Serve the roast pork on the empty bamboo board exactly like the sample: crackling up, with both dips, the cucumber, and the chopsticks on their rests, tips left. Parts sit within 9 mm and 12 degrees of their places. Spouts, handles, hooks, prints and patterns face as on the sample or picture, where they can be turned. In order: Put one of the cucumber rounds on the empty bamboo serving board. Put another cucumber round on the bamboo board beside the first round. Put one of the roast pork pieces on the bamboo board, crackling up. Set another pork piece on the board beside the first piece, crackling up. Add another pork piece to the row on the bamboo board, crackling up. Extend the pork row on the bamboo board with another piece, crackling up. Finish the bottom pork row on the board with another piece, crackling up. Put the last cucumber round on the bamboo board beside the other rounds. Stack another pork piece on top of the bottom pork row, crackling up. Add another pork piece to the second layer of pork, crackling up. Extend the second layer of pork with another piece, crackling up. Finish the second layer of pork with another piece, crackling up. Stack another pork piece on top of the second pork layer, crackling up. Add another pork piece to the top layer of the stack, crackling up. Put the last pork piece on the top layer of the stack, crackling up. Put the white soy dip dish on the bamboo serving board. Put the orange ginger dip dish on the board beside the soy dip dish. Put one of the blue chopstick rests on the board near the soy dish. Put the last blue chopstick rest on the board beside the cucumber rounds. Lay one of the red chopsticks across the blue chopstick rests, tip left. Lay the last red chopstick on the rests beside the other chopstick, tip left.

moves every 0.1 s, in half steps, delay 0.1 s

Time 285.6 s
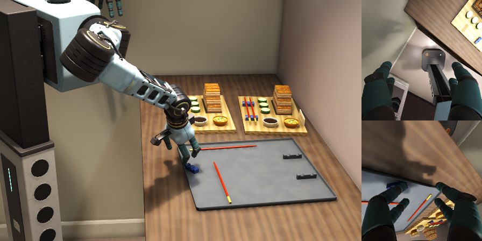C525 R504686590509589544438471573053t519465631i519535631m481535631r481466631e450592525 L434615724500600500564500424112t519566631i519434631m481434631r481566631e361573741

R498508499e519488503
R503502499
R507500500
R519500501
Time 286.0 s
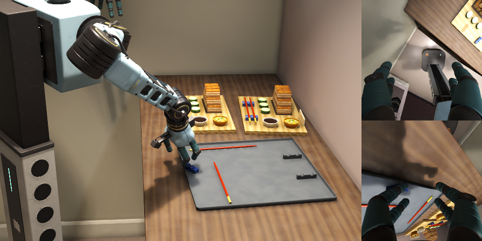C525 R504687590509589544438471573053t519465631i519535631m481535631r481466631e454591526 L434615724500600500565500424112t519566631i519434631m481434631r481566631e361573741

R526500501
R526500501
R517498499
R509496501
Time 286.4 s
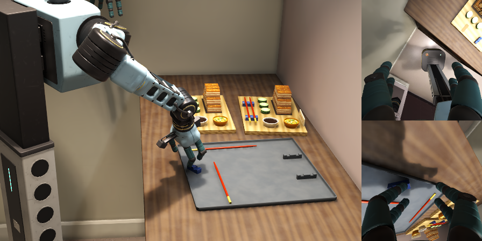C525 R508687590509590544438471573053t519465631i519535631m481535631r481466631e457592525 L434615724500600500564500424112t519566631i519434631m481434631r481566631e361573741

R502492501
R498484499
R498476499
R497472501
